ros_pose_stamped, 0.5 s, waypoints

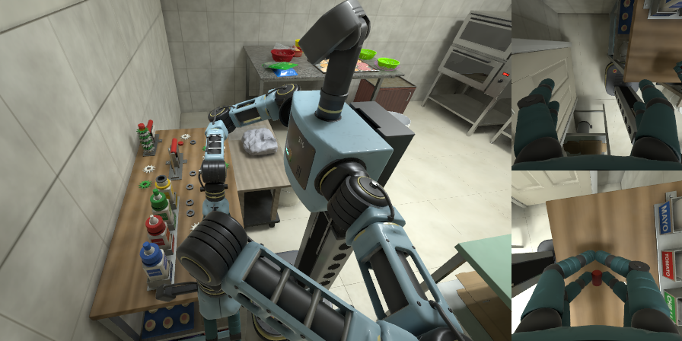R 364 52 954, 4 34 -94, 99 -12 0, 0, tips 19 -8 129, 19 5 127, -19 14 131, -19 -14 131. L 362 341 1140, 0 0 -100, 0 -100 0, 112, tips 19 66 131, 19 -66 131, -19 -66 131, -19 66 131. Base. Camera 350 501 1628, -17 -73 -66, -98 18 5
right_pose: {position: {x: 0.3644, y: 0.0517, z: 0.9536}, orientation: {x: -0.738, y: -0.652, z: -0.131, w: 0.118}}
right_gripper: {position: 0.0000}
right_thumb: {thumb_x: 0.0187, thumb_y: -0.0081, thumb_z: 0.1287}
right_index: {index_x: 0.0186, index_y: 0.0048, index_z: 0.1274}
right_middle: {middle_x: -0.0186, middle_y: 0.0139, middle_z: 0.1309}
right_ring: {ring_x: -0.0186, ring_y: -0.0137, ring_z: 0.1310}
left_pose: {position: {x: 0.3617, y: 0.3411, z: 1.1397}, orientation: {x: 1.000, y: 0.000, z: -0.001, w: 0.001}}
left_gripper: {position: 0.1117}
left_thumb: {thumb_x: 0.0186, thumb_y: 0.0661, thumb_z: 0.1310}
left_index: {index_x: 0.0186, index_y: -0.0661, index_z: 0.1310}
left_middle: {middle_x: -0.0186, middle_y: -0.0661, middle_z: 0.1310}
left_ring: {ring_x: -0.0186, ring_y: 0.0661, ring_z: 0.1310}
base: {forward: 0.0000, left: 0.0000, turn_left: 0.000}

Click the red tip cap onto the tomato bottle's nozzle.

right_pose: {position: {x: 0.3640, y: 0.0511, z: 0.9429}, orientation: {x: -0.693, y: -0.613, z: -0.282, w: 0.253}}
right_thumb: {thumb_x: 0.0187, thumb_y: -0.0056, thumb_z: 0.1275}
right_index: {index_x: 0.0186, index_y: 0.0009, index_z: 0.1260}
right_middle: {middle_x: -0.0186, middle_y: -0.0003, middle_z: 0.1251}
right_ring: {ring_x: -0.0186, ring_y: 0.0000, ring_z: 0.1251}
left_pose: {position: {x: 0.3618, y: 0.3415, z: 1.1396}, orientation: {x: 1.000, y: 0.000, z: -0.001, w: 0.000}}
